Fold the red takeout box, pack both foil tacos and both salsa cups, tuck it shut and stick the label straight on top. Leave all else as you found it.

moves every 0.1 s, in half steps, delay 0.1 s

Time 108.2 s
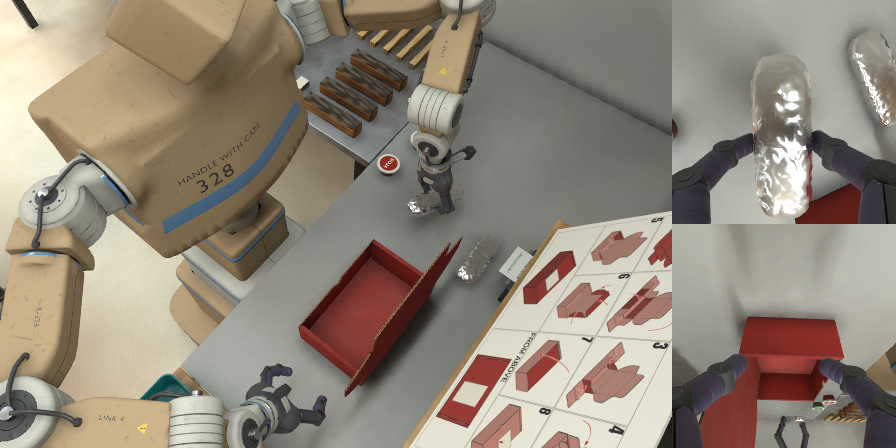C562 R483732294535583544422500562060t500461646i500538646e404664272 L546741392516599500536494407040t500528646i500471646e550644434

L419488424494548501500
L428490418494548499500
L436492414492546500500
L443494408492546502500
L449496407492546500500e460502439
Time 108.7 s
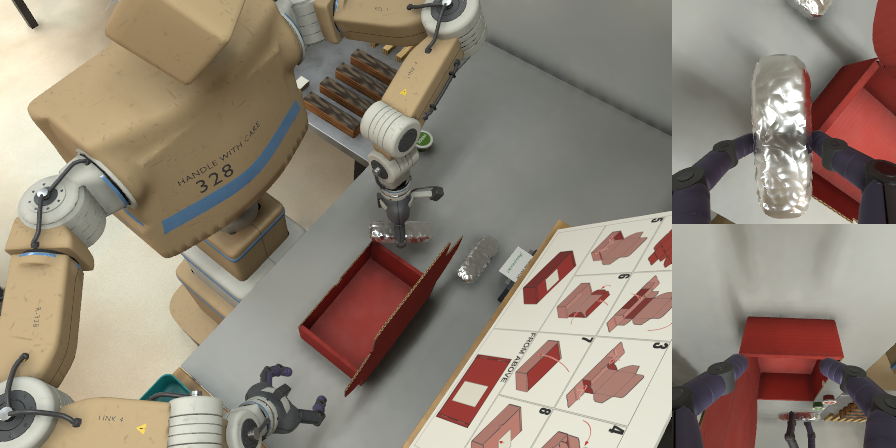C562 R483732294535583544422500562060t500461646i500538646e404664272 L526739369513598489492489401040t500528646i500471646e541644415

L452496404492546500500
L454494402492546500500
L455496401492546500500
L459502407492544500500
L465526424494536499500
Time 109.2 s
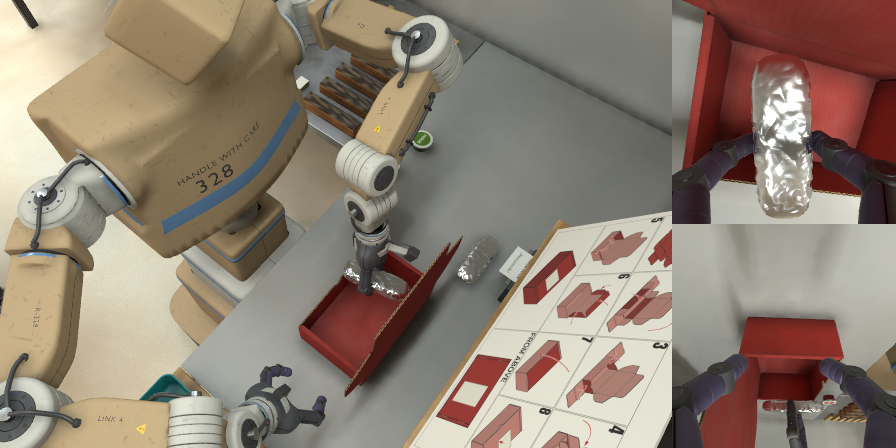C562 R483732294535583544422500562060t500461646i500538646e404664272 L513739342506598480452485414040t500528646i500471646e528647400

L475554444494526499500
L487580470494514499500
L496590493
L500582502
L503558503t500492498i500512497
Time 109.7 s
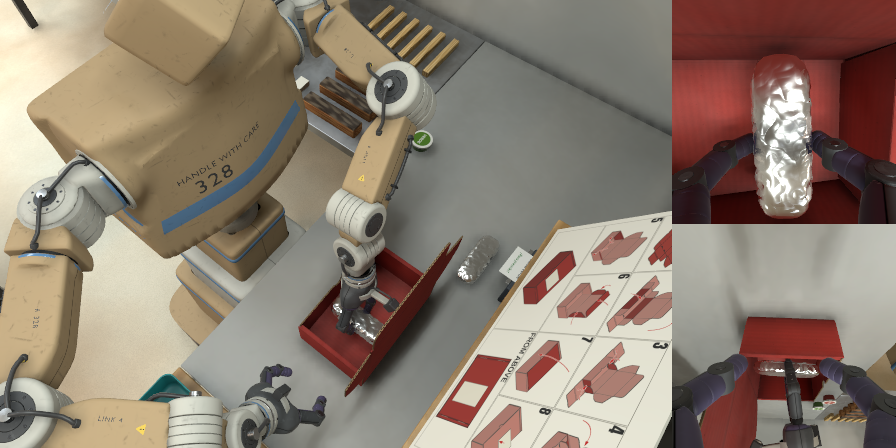C562 R483732294535583544422500562060t500461646i500538646e404664272 L507757331502597476438483423040t500528646i500471646e523662392

L503532503t500497499i500504499
Lt500501500i500499500
Lt500502500i500496501
Lt500504500i500494501
Lt500505500i500491502
